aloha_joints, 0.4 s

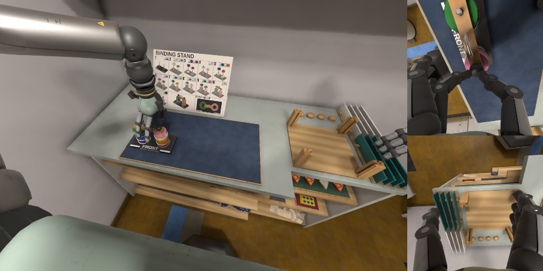R joints -21 129 13 96 -72 35 23, 472 -505 240, 0 0 -100, 0 100 0, 126, tips 0 -75 145, 23 74 147, 0 74 147, -23 74 147. L joints 127 43 -131 107 -69 21 -52, 516 284 145, -1 0 -100, 94 -34 -1, 10, tips 0 15 143, 23 -80 144, 0 -13 145, -23 -80 144. Torso joints 673. Base. Head 12 50. Camera 127 14 596, 63 13 -77, 20 -98 0
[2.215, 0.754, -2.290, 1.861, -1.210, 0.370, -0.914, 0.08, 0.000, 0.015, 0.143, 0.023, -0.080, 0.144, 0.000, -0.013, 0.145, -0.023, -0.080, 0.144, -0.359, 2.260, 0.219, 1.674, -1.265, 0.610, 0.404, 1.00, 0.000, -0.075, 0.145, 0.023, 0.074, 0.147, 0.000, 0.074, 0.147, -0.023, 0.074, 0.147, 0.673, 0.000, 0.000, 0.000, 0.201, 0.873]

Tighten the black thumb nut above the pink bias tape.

[2.231, 0.764, -2.285, 1.869, -1.216, 0.374, -0.933, 0.44, 0.000, 0.037, 0.145, 0.023, -0.099, 0.132, 0.000, -0.036, 0.146, -0.023, -0.101, 0.130, -0.351, 2.256, 0.216, 1.680, -1.268, 0.608, 0.404, 1.00, 0.000, -0.075, 0.145, 0.023, 0.074, 0.147, 0.000, 0.074, 0.147, -0.023, 0.074, 0.147, 0.674, 0.000, 0.000, 0.000, 0.199, 0.873]
